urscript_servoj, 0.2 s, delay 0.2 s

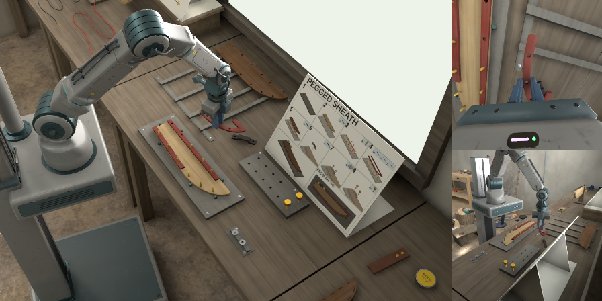R joints 19 42 28 109 -32 36 -93, 544 22 875, 0 0 -100, 85 53 0, 16. Torso joints 553. Base. Camera 128 -1191 2190, 23 62 -75, 94 -35 -1
servoj([0.3376, 0.7403, 0.4940, 1.9087, -0.5672, 0.6315, -1.6196])
rq_move(219)
set_torso([0.553])
set_base([0.000, 0.000, 0.0000])

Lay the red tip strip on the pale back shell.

servoj([0.5538, 0.6630, 0.4892, 2.0765, -0.5929, 0.5411, -1.7661])
rq_move(254)
set_base([0.000, 0.000, 0.0005])
